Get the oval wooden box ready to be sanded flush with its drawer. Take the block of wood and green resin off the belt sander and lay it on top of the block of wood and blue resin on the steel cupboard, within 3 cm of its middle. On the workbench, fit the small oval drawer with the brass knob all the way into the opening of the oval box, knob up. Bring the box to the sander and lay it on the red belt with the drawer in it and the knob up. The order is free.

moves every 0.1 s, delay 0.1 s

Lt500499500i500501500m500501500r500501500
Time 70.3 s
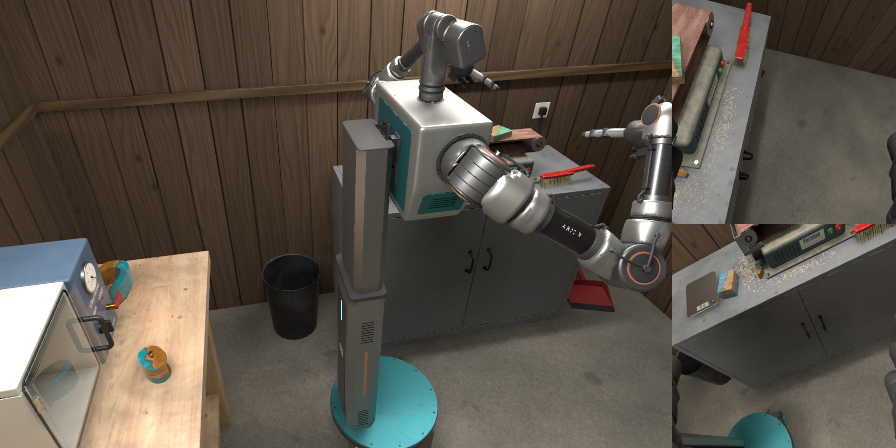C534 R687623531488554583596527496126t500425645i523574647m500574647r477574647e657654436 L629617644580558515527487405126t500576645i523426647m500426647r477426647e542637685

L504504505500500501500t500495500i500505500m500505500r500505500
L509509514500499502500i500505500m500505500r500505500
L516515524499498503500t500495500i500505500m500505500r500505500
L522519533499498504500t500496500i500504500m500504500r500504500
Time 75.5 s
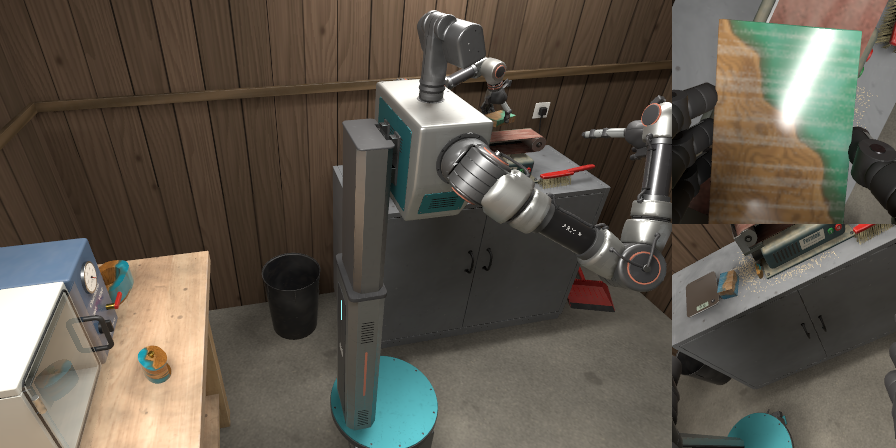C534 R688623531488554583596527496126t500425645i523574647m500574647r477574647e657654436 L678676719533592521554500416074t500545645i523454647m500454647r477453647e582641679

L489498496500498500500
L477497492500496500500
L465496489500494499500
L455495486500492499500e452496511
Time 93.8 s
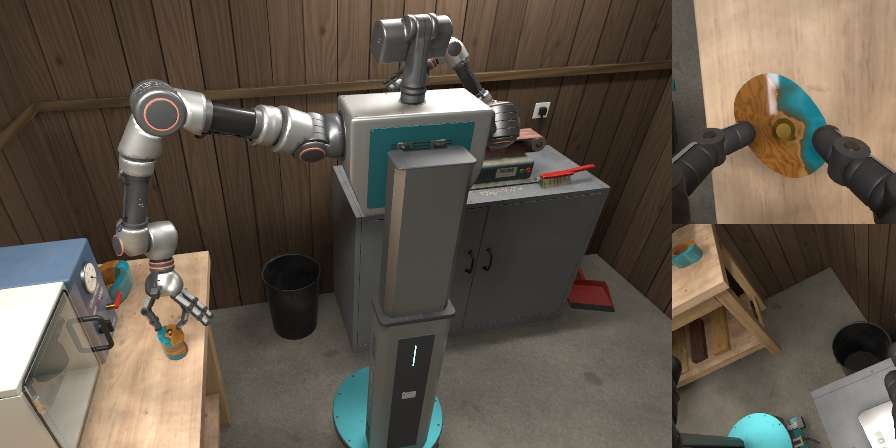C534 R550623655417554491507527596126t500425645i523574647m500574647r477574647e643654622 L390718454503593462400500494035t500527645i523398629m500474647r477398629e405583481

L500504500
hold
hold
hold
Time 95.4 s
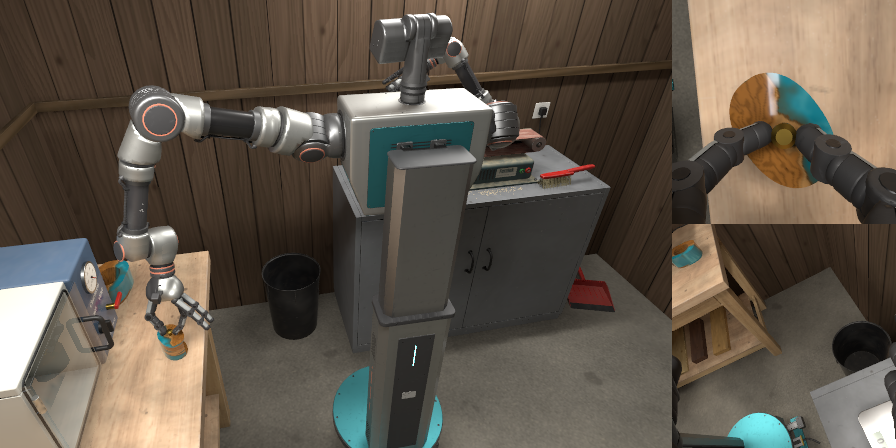C534 R550623655417554491507527596126t500425645i523574647m500574647r477574647e643654622 L390720455502593462400500494012t500516645i523398630m500486647r477398630e404584481

L501496503t500488494i500506505m500519491
L503487508t500488495i500506505r500506505
L502477517500501500500i500506505r500506505
L497470529499502500500i500507505r500507505
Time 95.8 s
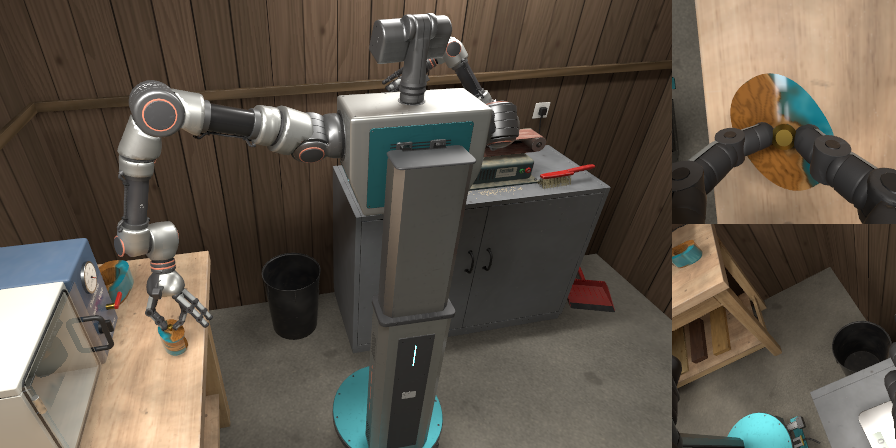C534 R550623655417555491507527596126t500425645i523574647m500574647r477574647e643654622 L391714458502593462400500495010t500515644i523405635m500487646r477405636e405579483

L490470538499505500500i500506504r500506504e507475513
L482475543498509499500e504482512
L476480544497511498500i500505503r500505503
L472484543497512498500i500505503r500505503
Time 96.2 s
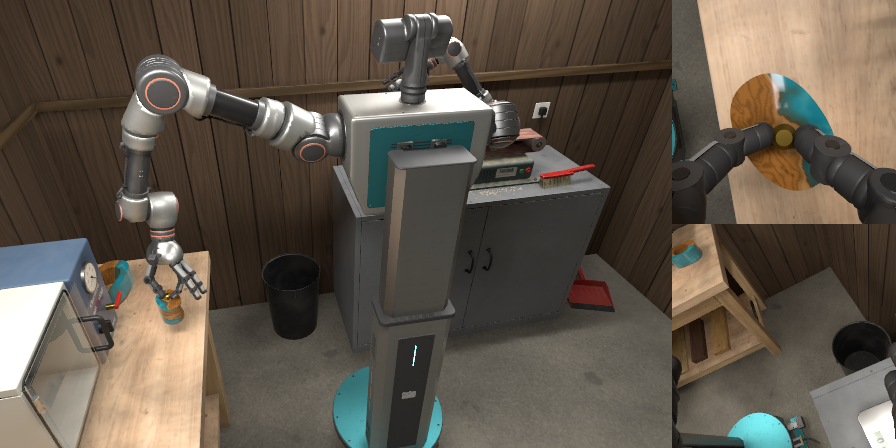C534 R550623655417554491507527596126t500425645i523574647m500574647r477574647e643654622 L384702477498591459400501507010t500515644i523411640m500487646r477411640e407570490

L470487543497513499500
L468489542497513499500i500504502r500504502
L466491541498513499500
L464494540498513499500
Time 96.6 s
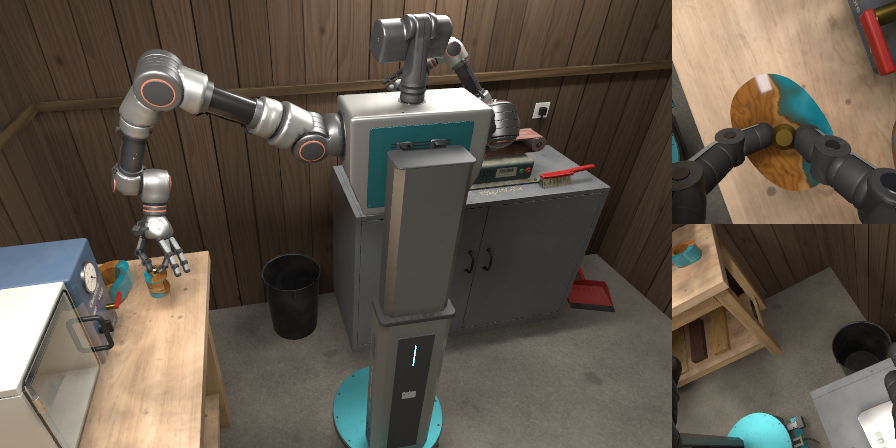C534 R550623655417555491507527596126t500425645i523574647m500574647r477574647e643654622 L369697496492590456404504527010t500515644i523417643m500487646r477417643e404572496

L462496537497514499500i500503501r500503501
L459498535496515499500
L457500532496514499500i500503501r500503501
L455503528497515499500i500503501r500503501e486530508
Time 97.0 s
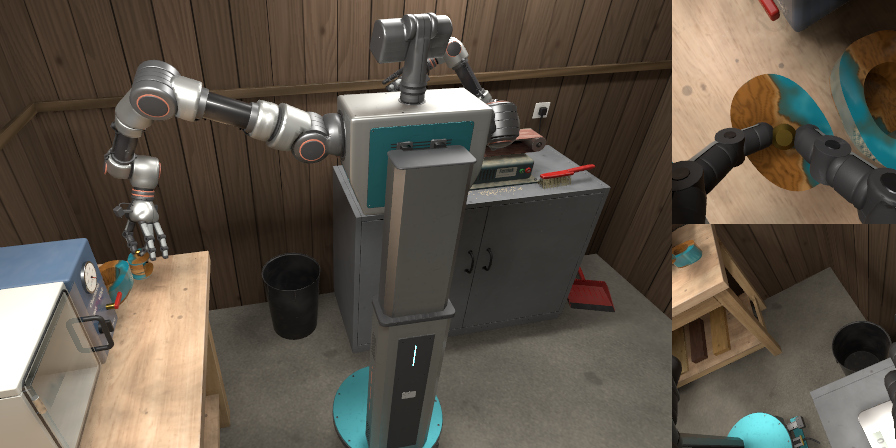C534 R550623655417555491507527596126t500425645i523574647m500574647r477574647e643654622 L354696510485588454411508544010t500515644i523420644m500487646r477420644e399578500

L453506520497514499500
L453509508498512500500
L460510498498509500500
L472508491499505501500
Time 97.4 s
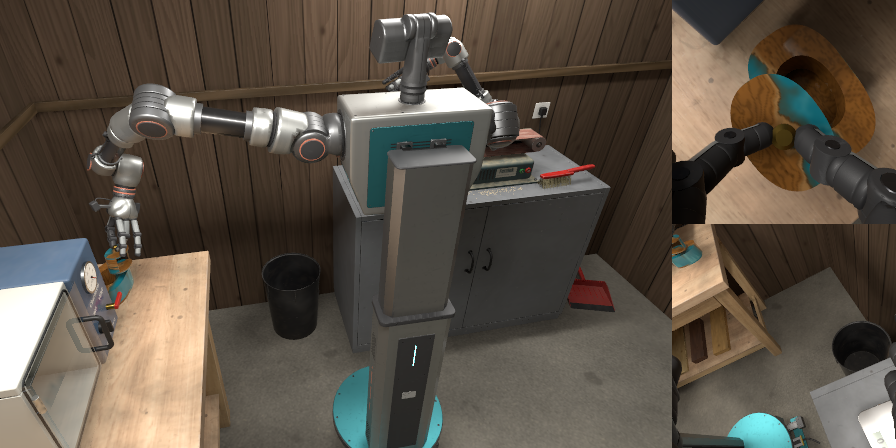C534 R550623655417554491507527596126t500425645i523574647m500574647r477574647e643654622 L332699517479586454421513561010t500515644i523422645m500487646r477422645e393595505

L484506490
L494502494
hold
hold
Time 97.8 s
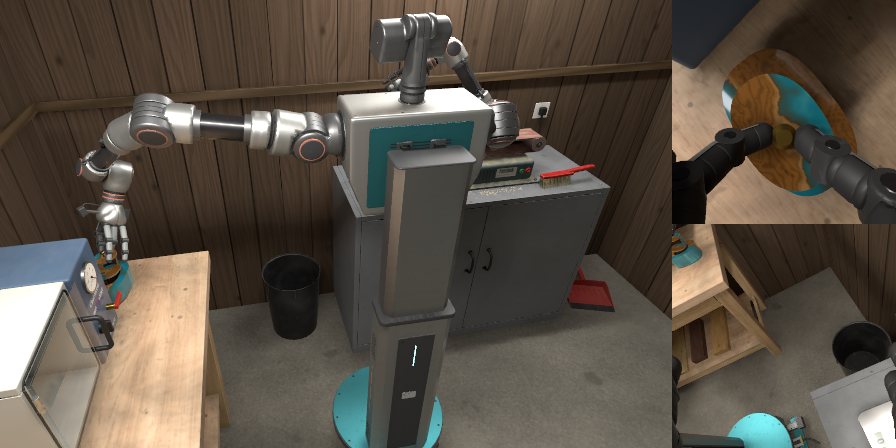C534 R550623655417554491507527596126t500425645i523574647m500574647r477574647e643654622 L327701515477586454422512562010t500515644i523422645m500487646r477422645e392597505

hold
L497503499498498500500
L496505497496495500500
L497506498
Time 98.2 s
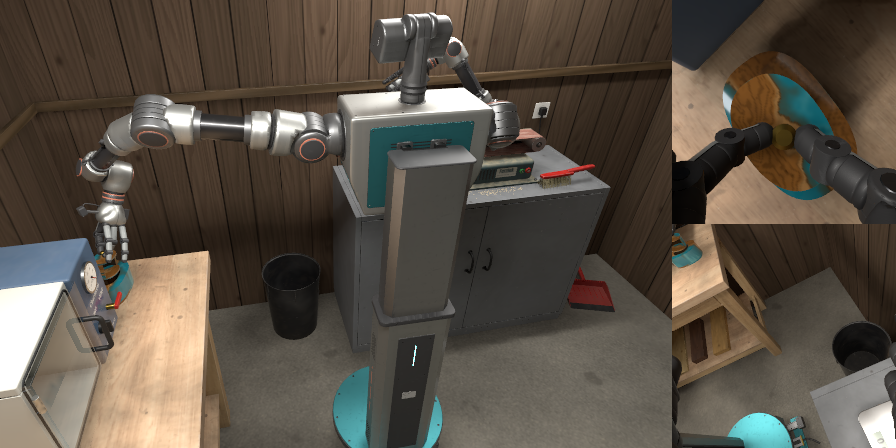C534 R550623655417554491507527596126t500425645i523574647m500574647r477574647e643654622 L327702514479584451420514559010t500515644i523422645m500487646r477422645e392600506

L499506500499499501500
L501505500
L501504500501500500500
L500503500504500500500
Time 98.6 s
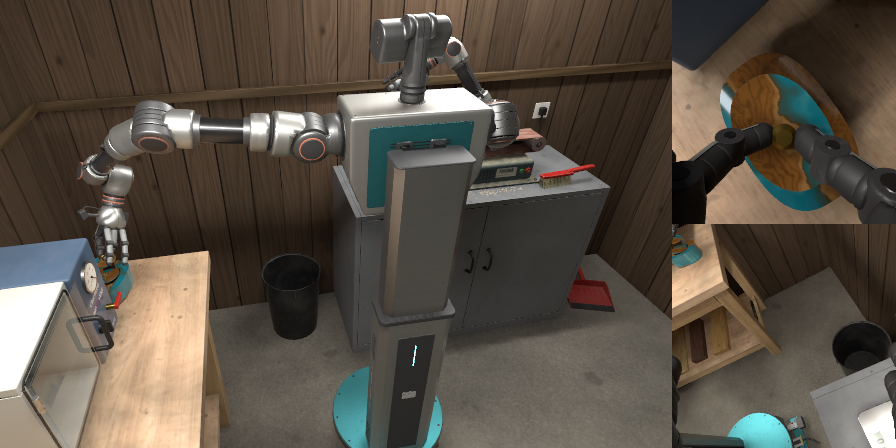C534 R550623655417554491507527596126t500425645i523574647m500574647r477574647e643654622 L326704514479584450419514558010t500515644i523422645m500487646r477422645e391602506

L500501499506500500500
L500500499508500500500
L500500499508500501500
L500500498505500501500
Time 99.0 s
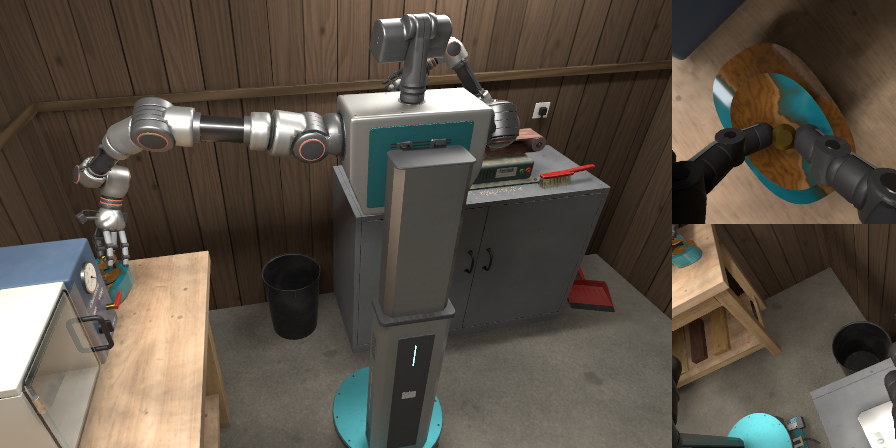C534 R550623655417554491507527596126t500425645i523574647m500574647r477574647e643654622 L326705514478589460419507559010t500515644i523422645m500487646r477422645e392598504

L501501499503500500500
L500502500502500500500
L499503499502500500500
L500504498
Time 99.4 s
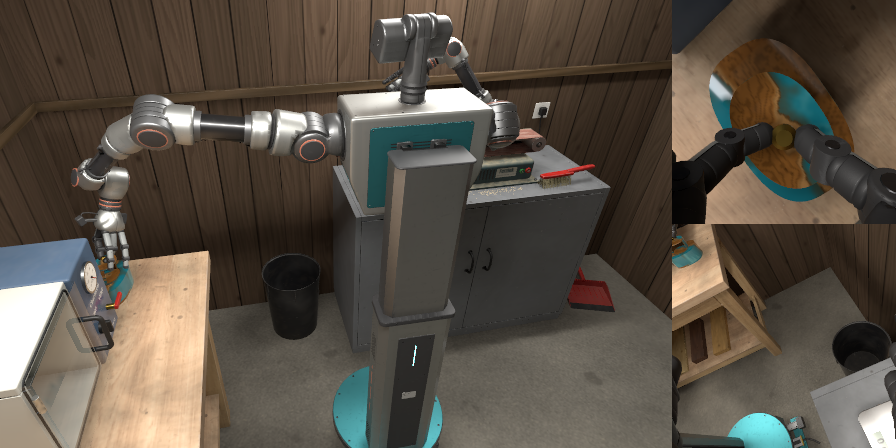C534 R550623655417554491507527596126t500425645i523574647m500574647r477574647e643654622 L326706513478590463419505559010t500515644i523422645m500487646r477422645e392598503

L500505498501500500500
L500506498502500500500
L500506497502500500500
L500506497
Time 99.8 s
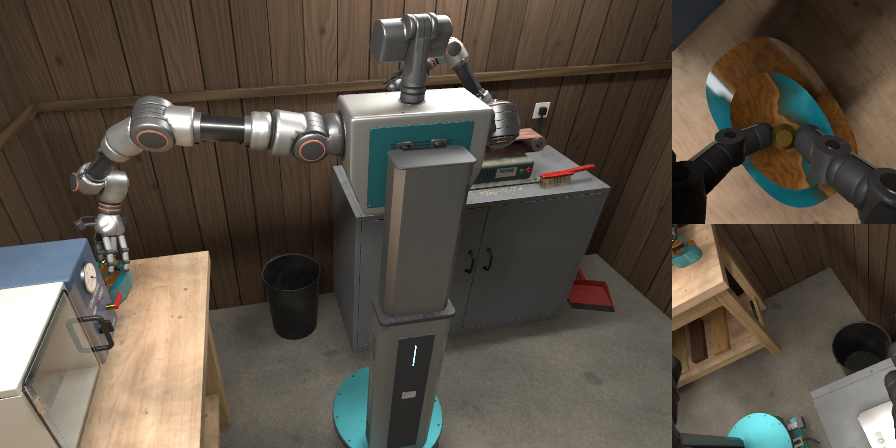C534 R550623655417554491507527596126t500425645i523574647m500574647r477574647e643654622 L326708512478591465419503559010t500515644i523422645m500487646r477422645e392599503

L501506498501500500500
L501504499
hold
hold
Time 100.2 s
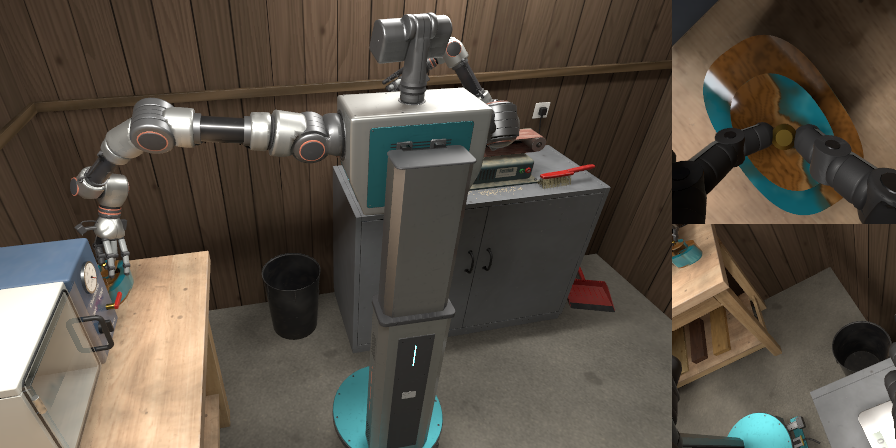C534 R550623655417554491507527596126t500425645i523574647m500574647r477574647e643654622 L326710512478592466419503559010t500515644i523422645m500487646r477422645e392600503

L500507499
L500514499
L500516500
L499514500
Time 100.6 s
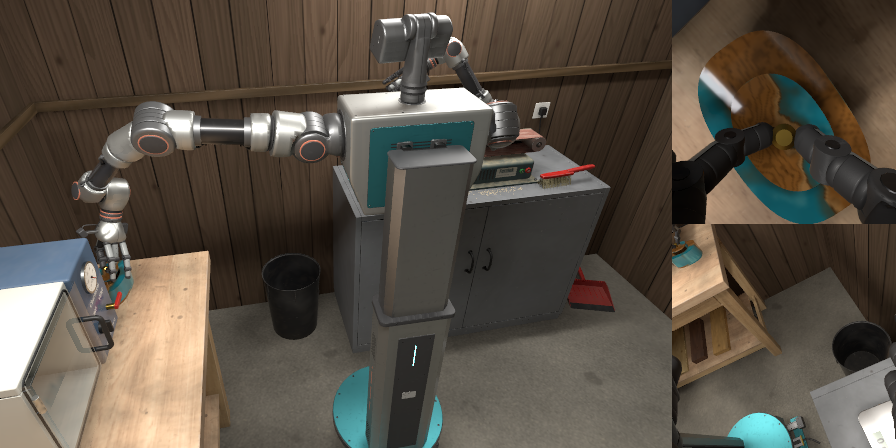C534 R550623655417554491507527596126t500425645i523574647m500574647r477574647e643654622 L326715512478592466419503559010t500515644i523422645m500487646r477422645e391603504

L500511500
L501507500
L500503500
hold
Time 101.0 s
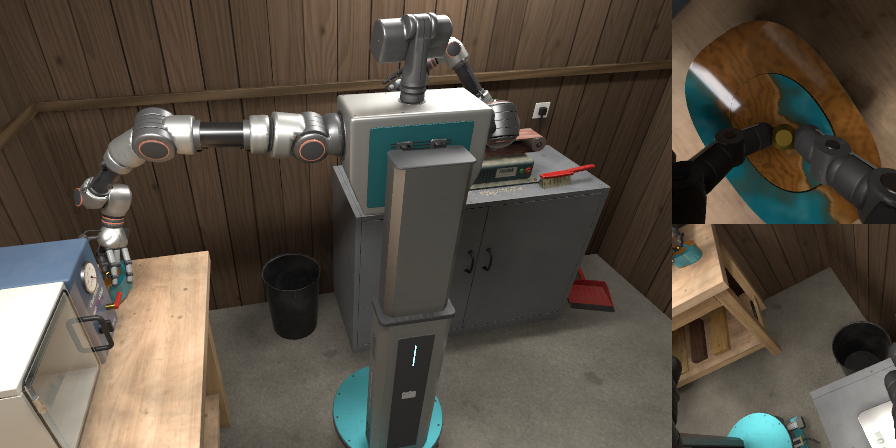C534 R550623655417554491507527596126t500425645i523574647m500574647r477574647e643654622 L326718512478591466419503559010t500515644i523422645m500487646r477422645e391606504

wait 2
Lt500494498m500510496
Lt500501500m500501500
Lm500499500
Lt500502500m500499500
Lt500502500m500498500
Lt500503500m500498500
Lt500508501i500490495m500494500r500490495
Lt500509501i500486492r500486492
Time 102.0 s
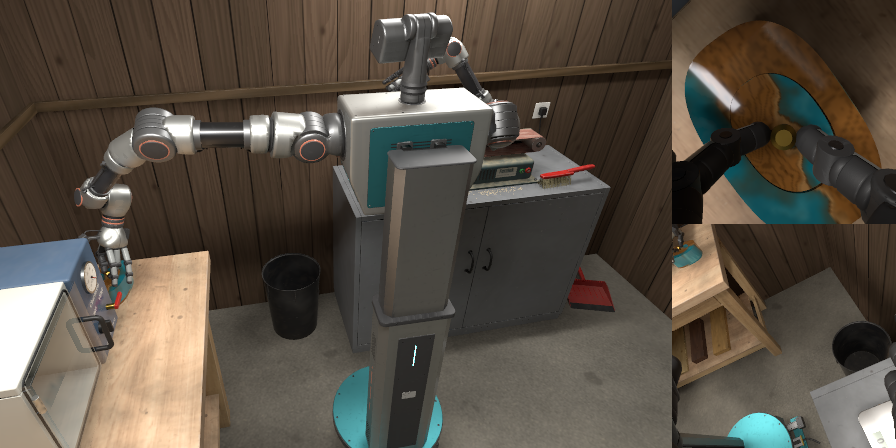C534 R550623655417554491507527596126t500425645i523574647m500574647r477574647e643654622 L326718512478591466419503559016t500517644i523422645m500483647r477422645e391606504

Lt500510501i500486492r500486492
Lt500509501i500487492r500487492
L499498500t500508501i500490493r500490493
L499492500i500492493r500492493
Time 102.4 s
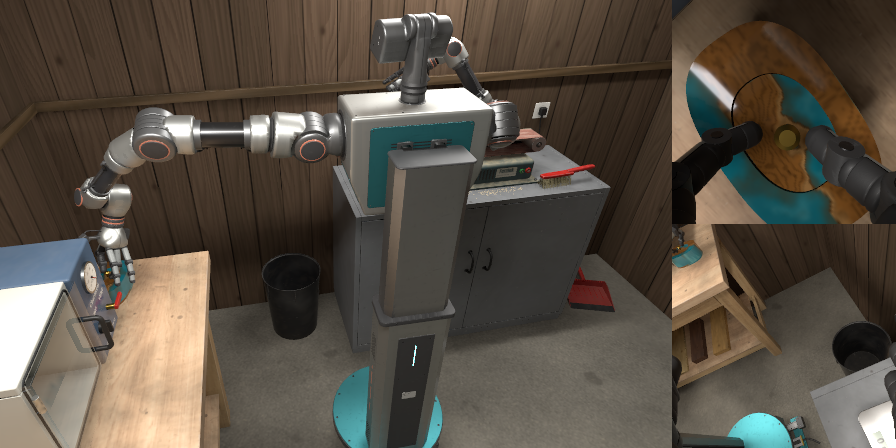C534 R550623655417554491507527596126t500425645i523574647m500574647r477574647e643654622 L327718512478591466419503559029t500525644i523404635m500479647r477404635e391606504

L500488500t500500501
L501488500t500496500
L501491500i500493494r500493494
L500496500
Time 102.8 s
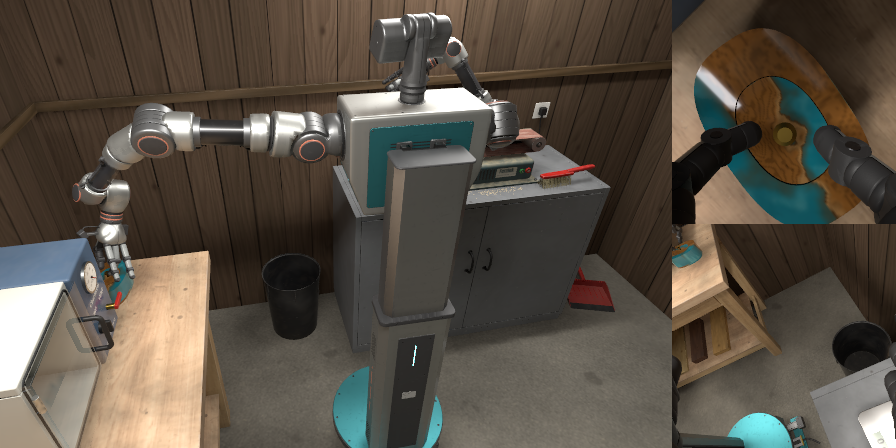C534 R550623655417554491507527596126t500425645i523574647m500574647r477574647e643654622 L326713512478591466419503559030t500526645i523402633m500478647r477402634e392602503

Lt500498500i500496496r500496496
hold
hold
Lt500502501i500501501m500497501r500501501
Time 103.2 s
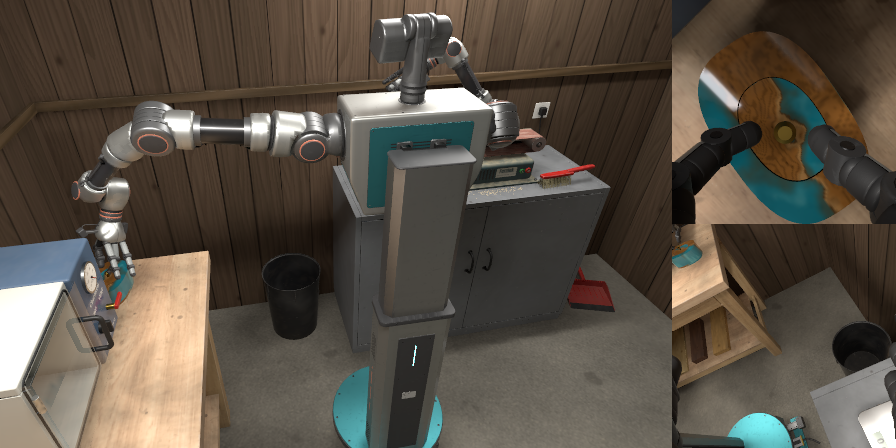C534 R550623655417554491507527596126t500425645i523574647m500574647r477574647e643654622 L326713512478591466419503559028t500524645i523398629m500478647r477398629e392602503

Lt500515504i500507506m500485504r500507506
Lt500530505i500518513m500466504r500518513
Lt500543501i500524515m500460501r500524515
Lt500539497i500521512m500463496r500521512
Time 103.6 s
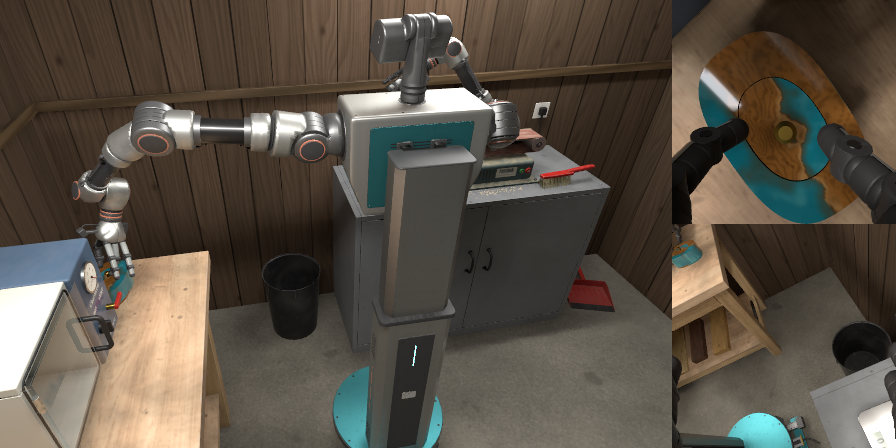C534 R550623655417554491507527596126t500425645i523574647m500574647r477574647e643654622 L326713512478591466419503559068t500542650i523409638m500456651r477409638e392602503

Lt500527495i500513506m500477495r500513506
hold
hold
hold
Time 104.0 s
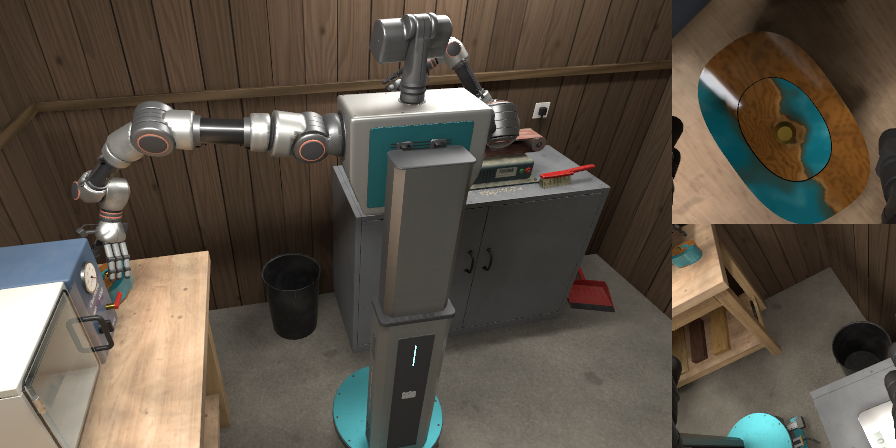C534 R550623655417554491507527596126t500425645i523574647m500574647r477574647e643654622 L326713512478591466419503559126t500573646i523426646m500427647r477426646e392602503

L499499501501497500500t500497499i500505500m500505500r500505500
L499498501501492500500m500505500
L499498501501487500500i500505500m500505500r500505500
L499499501501484500500t500497499i500504500m500503500r500504500
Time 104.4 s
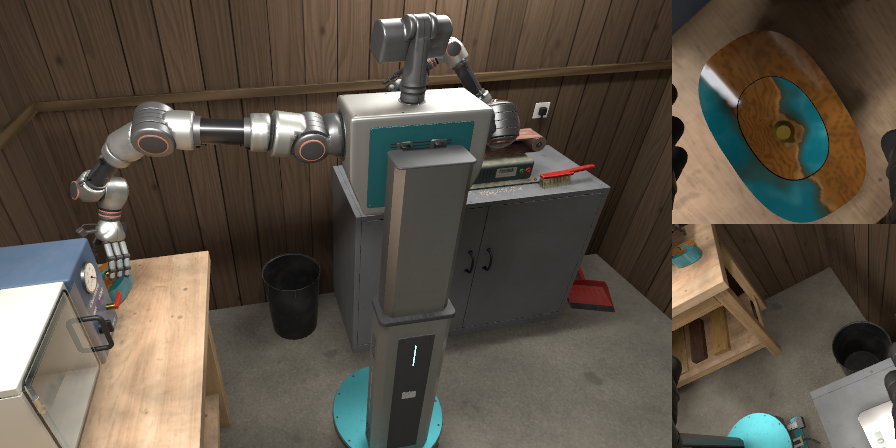C534 R550623655417554491507527596126t500425645i523574647m500574647r477574647e643654622 L326712512481592465415502552122t500571646i523431647m500432647r477431647e391603504

L499500501502483501500t500499500i500501500m500499500r500499500
L499501501502482501500t500493502i500504501m500504501r500504501
L499502501502482500500t500499500i500501500m500501500r500501500
L498503500502482500500t500495502i500503501m500503501r500503501
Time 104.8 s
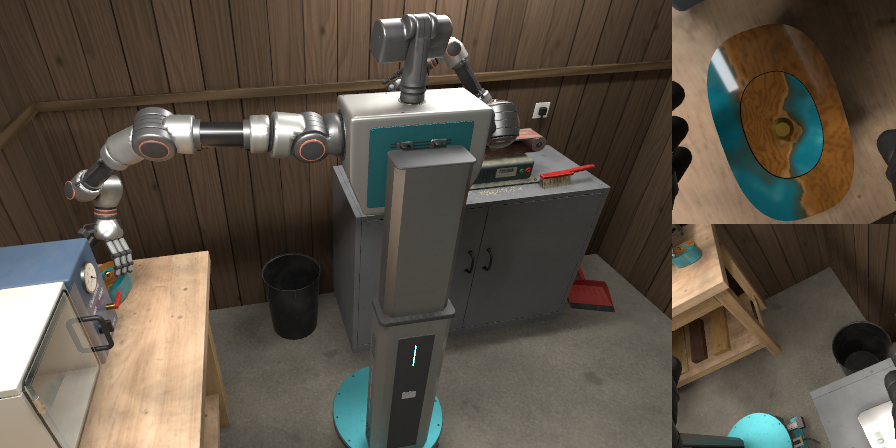C534 R550623655417554491507527596126t500425645i523574647m500574647r477574647e643654622 L326712512489593464405501531118t500569646i523433647m500433647r477432647e391606505

L498505500502482500500t500485502i500508501m500507501r500507501
L499509501502483500500t500499500i500501500m500500499r500500499
L499520501501487501500t500493500i500503500m500503500r500503500
L499528500500492501500t500508497i500495499m500496499r500496499
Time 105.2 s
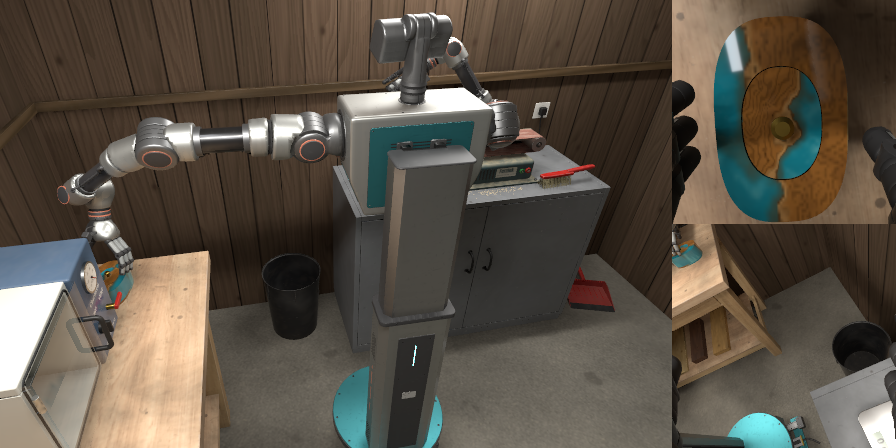C534 R550623655417554491507527596126t500425645i523574647m500574647r477574647e643654622 L326716513500594466400500501105t500561647i523438648m500438648r477437647e390617507

L500528500
L500522500500499500500
L500512500
hold
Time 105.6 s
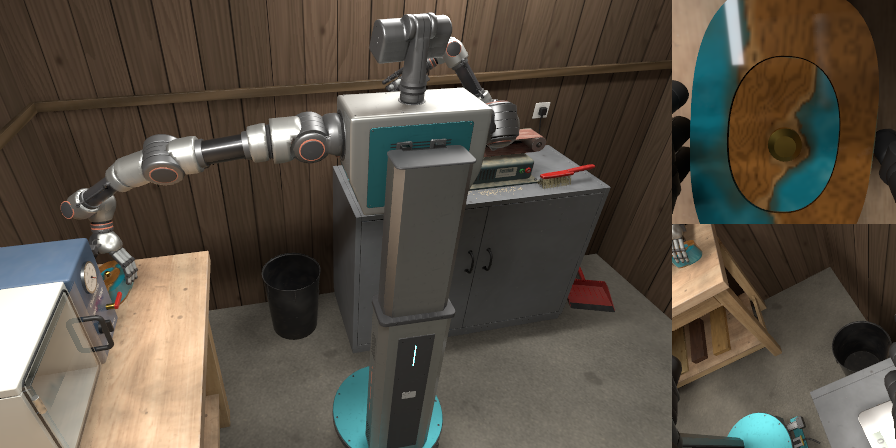C534 R550623655417555491507527596126t500425645i523574647m500574647r477574647e643654622 L326727513502594466400500495114t500566645i523435647m500435647r477435647e391627510

hold
hold
Lt500496500i500502500m500502500r500502500
Lt500494500i500504500m500504500r500504500
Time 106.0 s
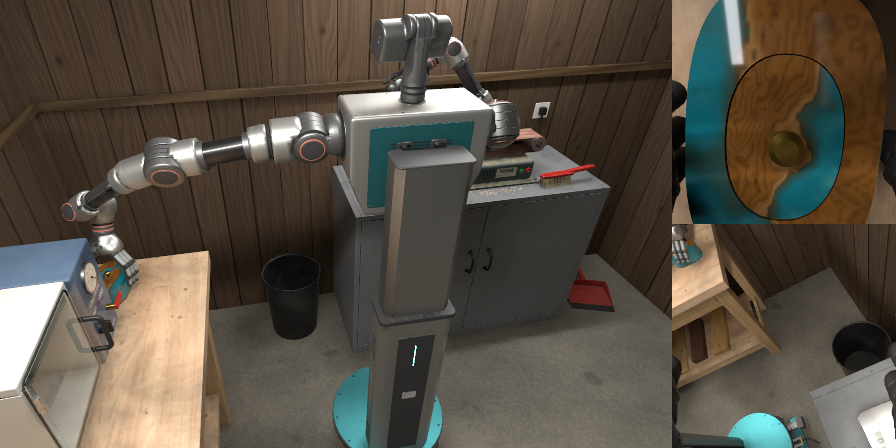C534 R550623655417554491507527596126t500425645i523574647m500574647r477574647e643654622 L326727513501594466400500496114t500566645i523435647m500435647r477435647e391627510

Lr500504500
Li500504500m500504500r500504500
Li500504500m500504500r500504500
Lt500499500m500504500r500504500
Lt500498500i500504500m500504500r500504500
Lt500497500i500504500m500504500r500504500
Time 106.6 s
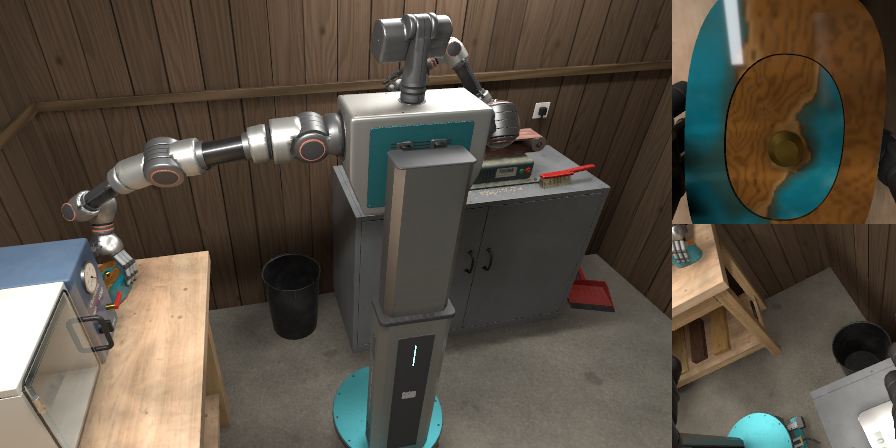C534 R550623655417554491507527596126t500425645i523574647m500574647r477574647e643654622 L326727513501594466400500496102t500561645i523441647m500441647r477441647e391627510

Lt500497500i500504500m500499500r500504500
Lt500497500i500499500r500499500
Lt500499500i500499500m500499500r500499500
Lt500490501i500506500m500507500r500506500
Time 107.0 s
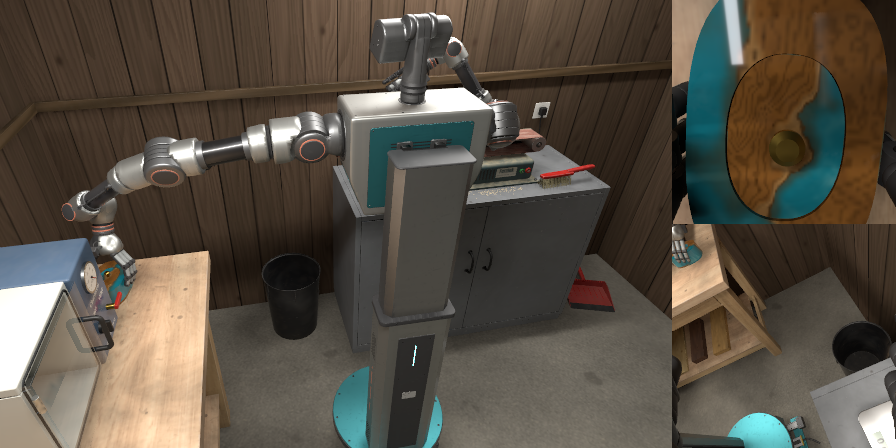C534 R550623655417554491507527596126t500425645i523574647m500574647r477574647e643654622 L326727513501594466400500496099t500558645i523442647m500442647r477443647e391627510

Lt500477501i500513501m500514501r500514501
Lt500467499i500518501m500518501r500519501
L501499500t500468498
L504492500t500467497i500518500m500518500r500519500
L508482501r500518500
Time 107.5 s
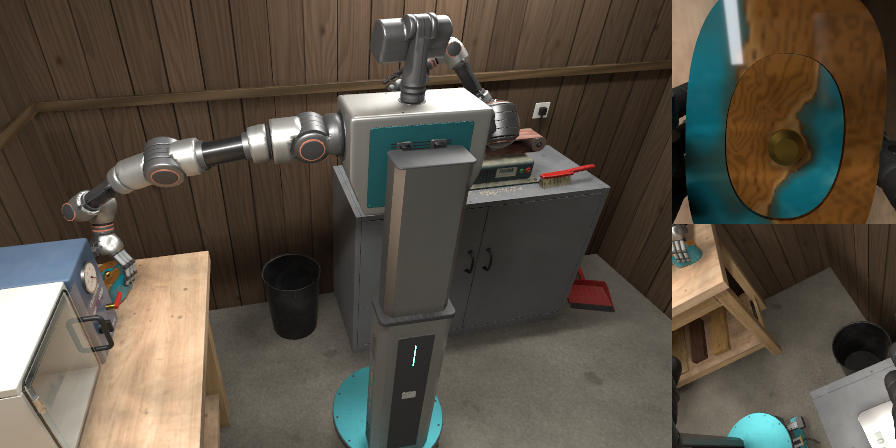C534 R550623655417554491507527596126t500425645i523574647m500574647r477574647e643654622 L326727513501594466400500496094t500556646i523445647m500444647r477445647e390624509

L515470501
L525462500
L531459500e507444486
L533460501
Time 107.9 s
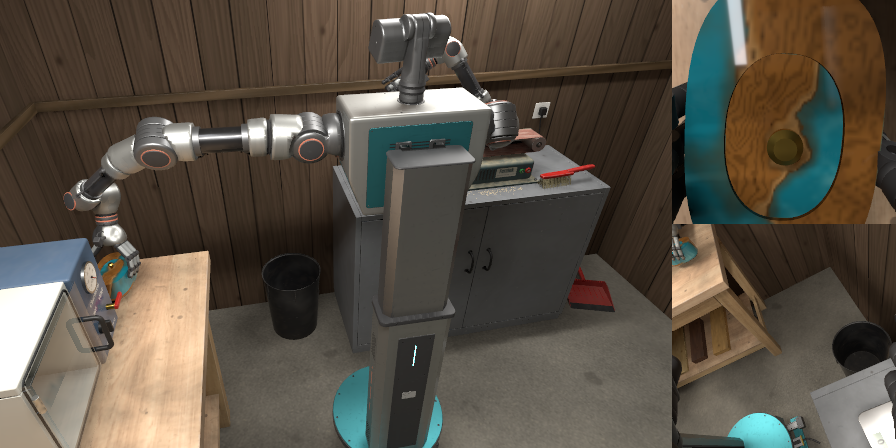C534 R549623655417555491507527596126t500425645i523574647m500574647r477574647e643654622 L334714513501594466400499496094t500556645i523444647m500444647r477445647e392603504

L531463501
L526467501
L519473501
L512480500
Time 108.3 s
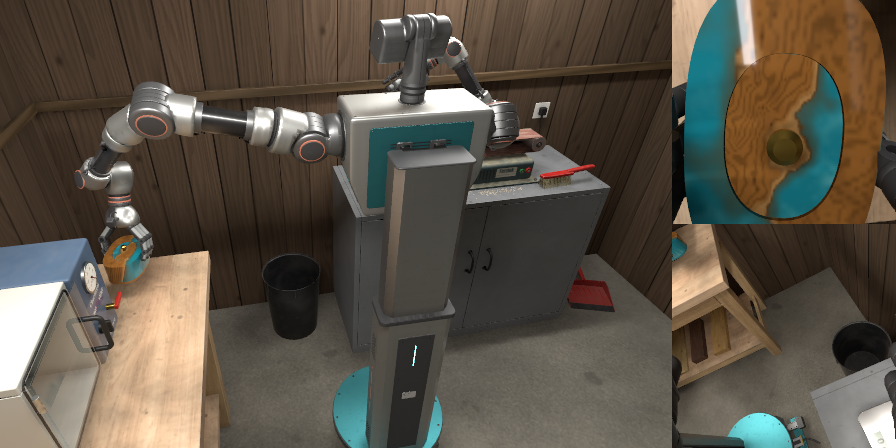C534 R550623655417554491507527596126t500425645i523574647m500574647r477574647e643654622 L347699513500594466400499496094t500555645i523444647m500444647r477445647e397585500

L505489500
L501495500
hold
hold
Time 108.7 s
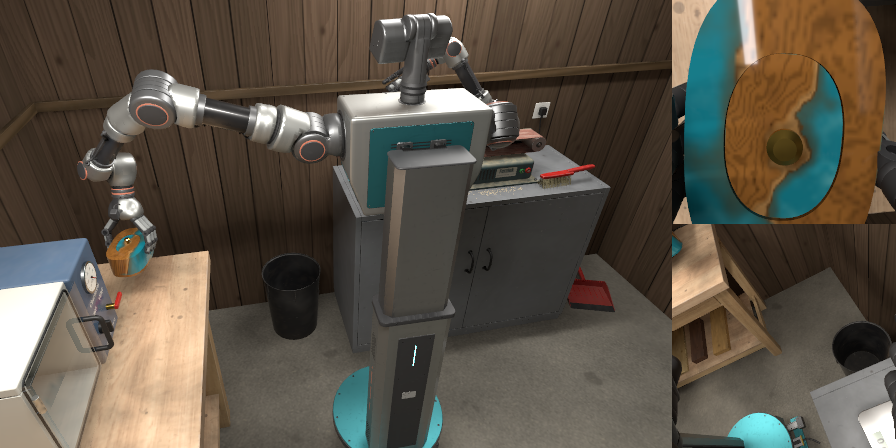C534 R550623655417554491507527596126t500425645i523574647m500574647r477574647e643654622 L349696513501594466400500496094t500555645i523444647m500444647r477445647e398583500

hold
B500500497
B500500491
L501498501 B500500485
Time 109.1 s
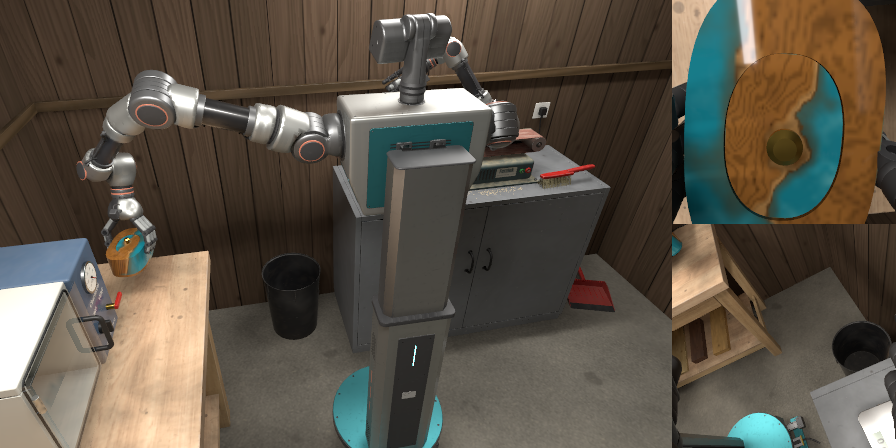C534 R551623655417555491508527596126t500425645i523574647m500574647r477574647e645654621 L349696514501594466400500496094t500555645i523444647m500444647r477445647e397583502

B500500479
B500500473
B500500468
B501500462
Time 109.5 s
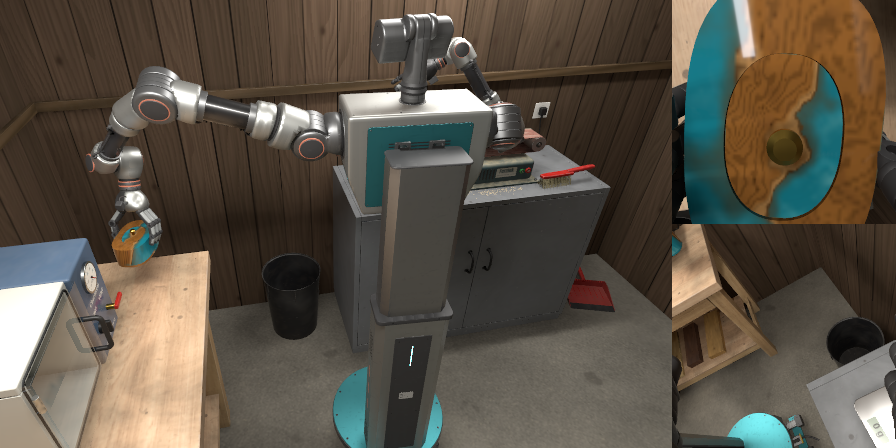C534 R561623654416555497515527595126t500425645i523574647m500574647r477574647e653654613 L349696529499594466400500503094t500555645i523444647m500444647r477445647e397583514

L501498500 B501500456
B500500451
B500500447
B501500443
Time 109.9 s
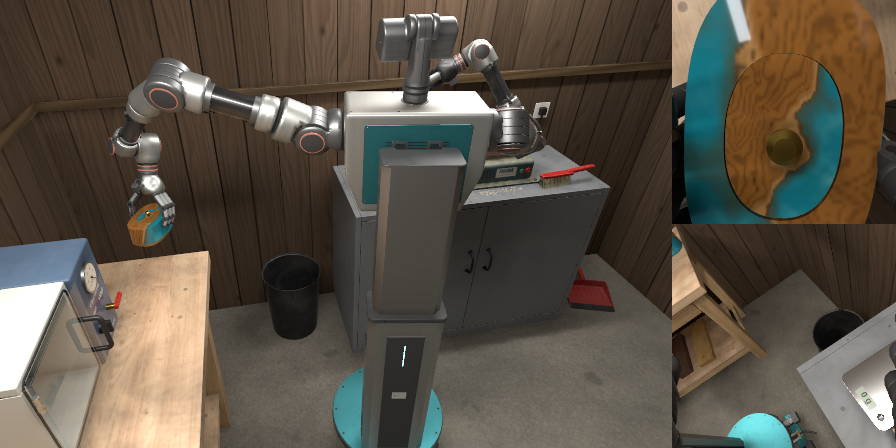C534 R580623652417555509528527592126t500425645i523574647m500574647r477574647e666654596 L353696557494594466402500518094t500555645i523444647m500444647r477445647e398583537

B501500438
B500500434
B500500430
B501501427
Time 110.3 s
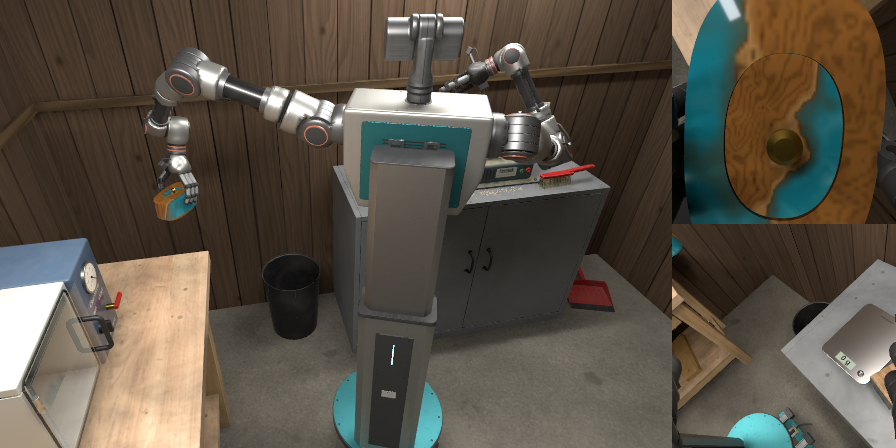C534 R607623643420555526546527585126t500425645i523574647m500574647r477574647e681654571 L365696596487594468407500537094t500555645i523444647m500444647r477445647e406583568

B501501425
B501500423
B501500421
B500501419
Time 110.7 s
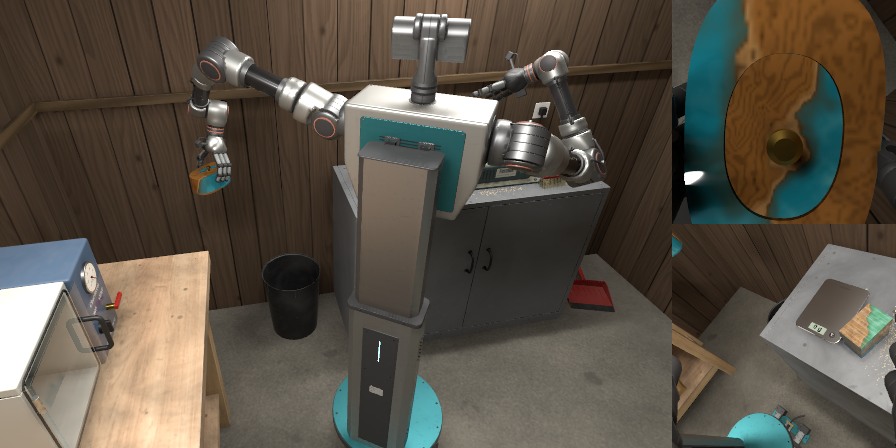C534 R635623627428555544564527572126t500425645i523574647m500574647r477574647e690654539 L389696637480594472418500558094t500555645i523444647m500444647r477445647e423583601

B500501418
B501500417
B501500417
B500501417
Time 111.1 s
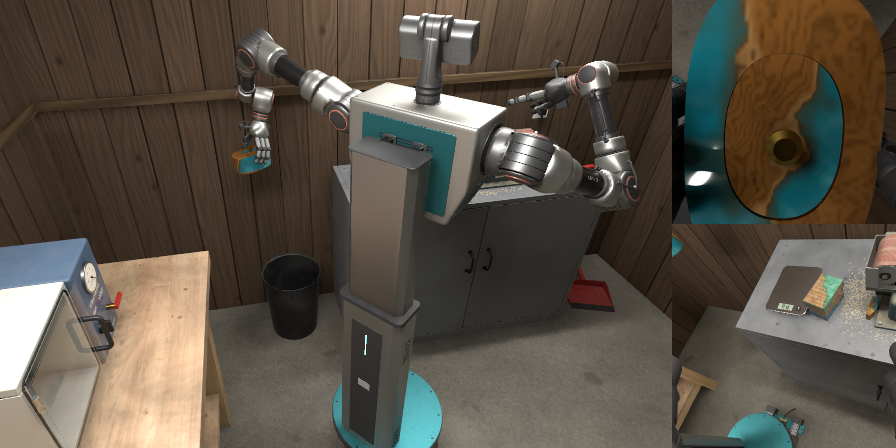C534 R660623601442554561580527553126t500425645i523574647m500574647r477574647e691654502 L426696675474594478436500577094t500555645i523444647m500444647r477445647e449583631

B500501418
B501501420
B501501422
B501501424
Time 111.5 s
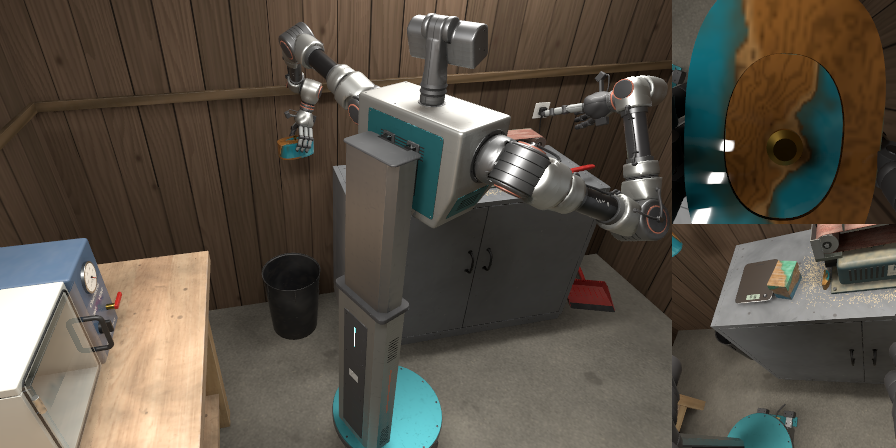C534 R678623571459554573591527531126t500425645i523574647m500574647r477574647e683654468 L470696701469594485457500590094t500555645i523444647m500444647r477445647e481583653

B500500426
B500500429
B500501432
B500501436
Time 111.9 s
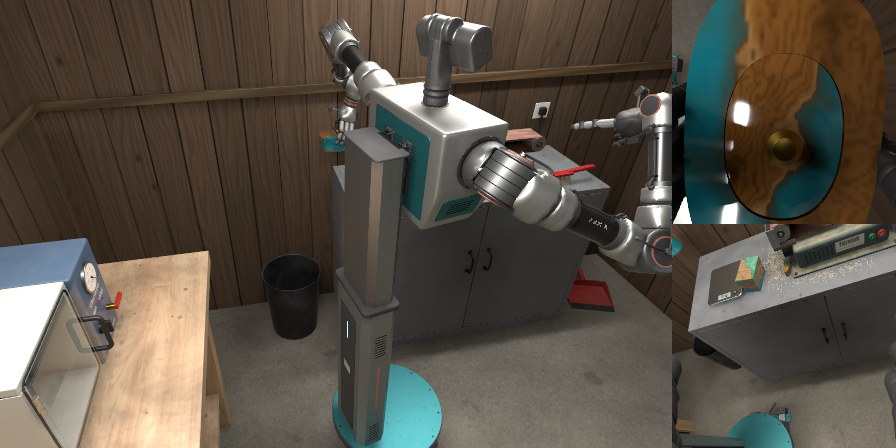C534 R688623541477554581596527509126t500425645i523574647m500574647r477574647e669654440 L514696715466594493479500598094t500555645i523444647m500444647r477445647e513583666

B500500440
B500500444
B500501449
B500501454
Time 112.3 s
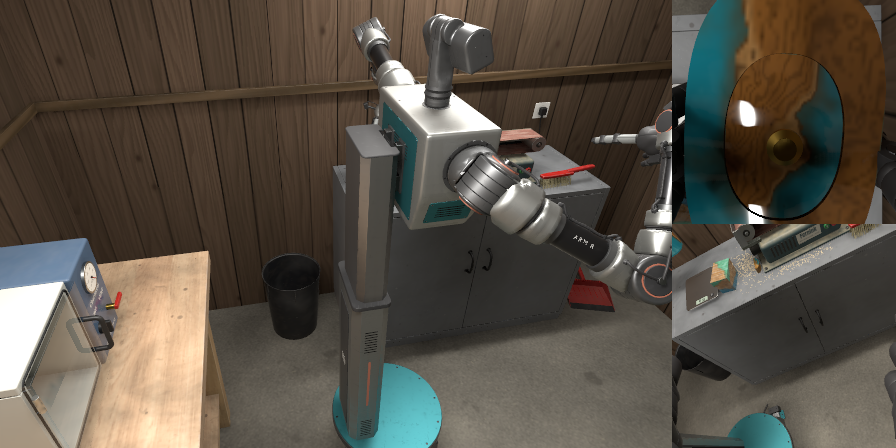C534 R690623515492554583596527492126t500425645i523574647m500574647r477574647e654654420 L550696718465594499497500600094t500555645i523444647m500444647r477445647e540583670

B500500459
B500500464
B500500470
B500500476
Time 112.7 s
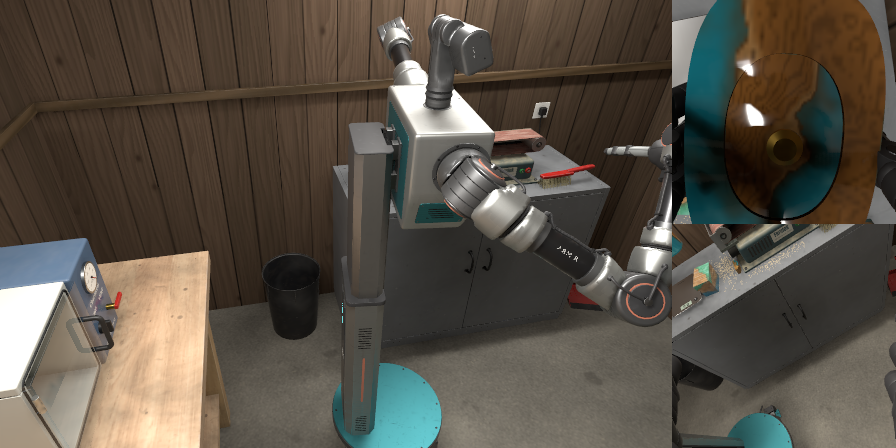C534 R688623498502554584594527480126t500425645i523574647m500574647r477574647e642654409 L575696717466594503509500600094t500555645i523444647m500444647r477445647e557583670

B500500482
B500500488
hold
hold
